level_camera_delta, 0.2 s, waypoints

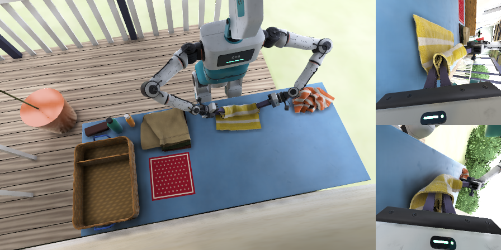R 226 1262 595, 86 50 15, 49 -87 9, 18. L 398 1261 623, -86 50 -14, -49 -87 -8, 9. Base. Camera 1296, -3 93 37, 100 3 0

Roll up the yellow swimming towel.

R499500500499500500508 L500500500500500499497 B500500500
